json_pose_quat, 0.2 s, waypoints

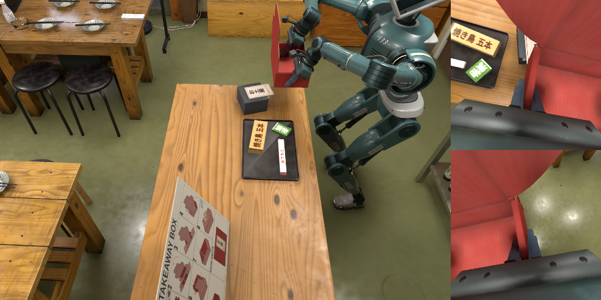R 492 -86 991, 49 -1 -87, -2 -100 0, 9. L 493 135 993, 50 -1 -87, -2 -100 0, 9. Base. Camera 756 1300 1940, 0 -64 -77, -100 0 0
{"right": {"position": [0.492, -0.086, 0.991], "rotation": [0.001, 0.968, -0.008, 0.252], "gripper": 0.009}, "left": {"position": [0.493, 0.135, 0.993], "rotation": [0.002, 0.966, -0.011, 0.259], "gripper": 0.009}, "base": [0.000, 0.000, 0.000]}

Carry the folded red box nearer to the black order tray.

{"right": {"position": [0.493, -0.087, 0.992], "rotation": [0.004, 0.967, -0.008, 0.256], "gripper": 0.006}, "left": {"position": [0.492, 0.134, 0.993], "rotation": [0.005, 0.967, -0.014, 0.256], "gripper": 0.006}, "base": [0.000, 0.005, -0.014]}
